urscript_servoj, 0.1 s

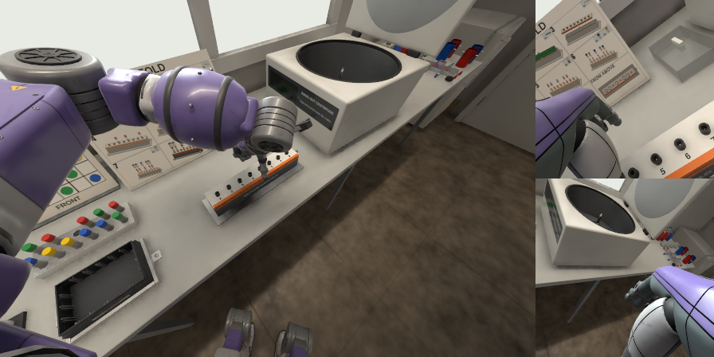R joints 47 76 34 132 89 -108 35, 358 -352 1114, 0 0 -100, 100 0 0, 96, tips 15 -12 123, 21 106 124, 4 106 125, -13 107 122. L joints 116 32 -100 116 55 -107 133, 485 125 868, 0 1 -100, -64 -77 -1, 69, tips 15 10 123, 15 -105 124, 6 -43 74, -10 -40 66. Torso joints 379. Base. Head 12 54. Camera 173 15 1248, 57 12 -81, 21 -98 0
servoj([0.8167, 1.3294, 0.5939, 2.2953, 1.5485, -1.8911, 0.6098]) # right
rq_move(0) # right
set_thumb([0.015, -0.012, 0.123]) # right
set_index([0.021, 0.106, 0.124]) # right
set_middle([0.004, 0.106, 0.125]) # right
set_ring([-0.013, 0.107, 0.122]) # right
servoj([2.0195, 0.5567, -1.7479, 2.0223, 0.9570, -1.8728, 2.3271]) # left
rq_move(72) # left
set_thumb([0.015, 0.010, 0.123]) # left
set_index([0.015, -0.105, 0.124]) # left
set_middle([0.006, -0.043, 0.074]) # left
set_ring([-0.010, -0.040, 0.066]) # left
set_torso([0.379])
set_base([0.000, 0.000, 0.0000])
set_head([0.2080, 0.9482])

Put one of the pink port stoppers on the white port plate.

servoj([0.8168, 1.3296, 0.5929, 2.2977, 1.5486, -1.8908, 0.6121]) # right
servoj([2.0861, 0.7050, -1.8095, 2.1453, 0.9488, -1.8058, 2.2896]) # left
rq_move(125) # left
set_thumb([0.015, -0.006, 0.124]) # left
set_index([0.014, -0.094, 0.125]) # left
set_middle([0.006, -0.043, 0.075]) # left
set_ring([-0.010, -0.040, 0.065]) # left
set_base([0.000, 0.000, 0.0001])
set_head([0.2108, 0.9470])
